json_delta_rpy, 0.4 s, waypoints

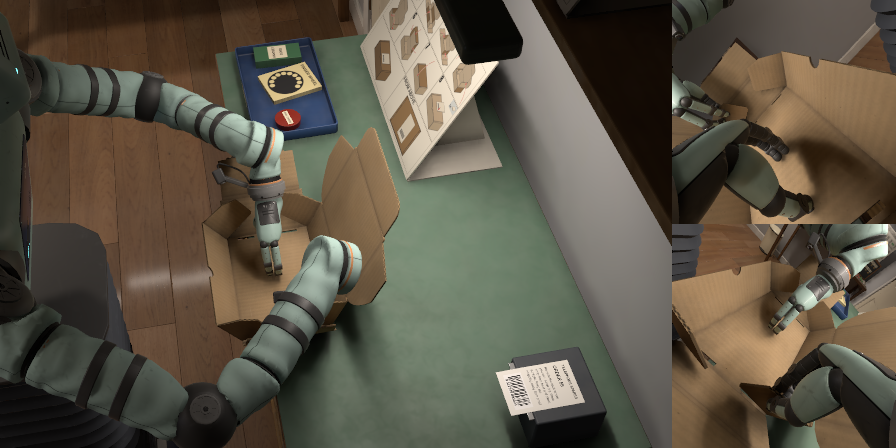R 525 -109 864, -3 -15 -99, 2 99 -15, 0, tips 12 30 104, 17 39 104, 2 42 105. L 468 49 814, 0 0 -100, -3 100 0, 51, tips 12 -7 104, 17 -71 105, 3 -71 105. Base. Camera 399 -1007 2095, 12 65 -75, 98 -19 -1

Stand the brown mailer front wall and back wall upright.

{"right": {"position": {"x": -19.3, "y": -0.8, "z": -12.8}, "rotation": {"roll": -0.6, "pitch": -15.4, "yaw": 2.4}, "thumb": {"thumb_x": 2.6, "thumb_y": 20.5, "thumb_z": -8.5}, "index": {"index_x": -1.8, "index_y": -12.2, "index_z": -6.4}, "middle": {"middle_x": 1.7, "middle_y": -7.0, "middle_z": -3.4}}, "left": {"position": {"x": -0.1, "y": 1.1, "z": -8.3}, "rotation": {"roll": 0.1, "pitch": 0.2, "yaw": 0.0}, "grip": 0.65, "thumb": {"thumb_x": 0.8, "thumb_y": -0.1, "thumb_z": 0.3}, "index": {"index_x": 0.9, "index_y": -1.0, "index_z": 0.4}, "middle": {"middle_x": -0.3, "middle_y": -0.7, "middle_z": 0.9}}, "base": {"forward": -0.1, "left": 0.1, "turn_left": 0.0}}
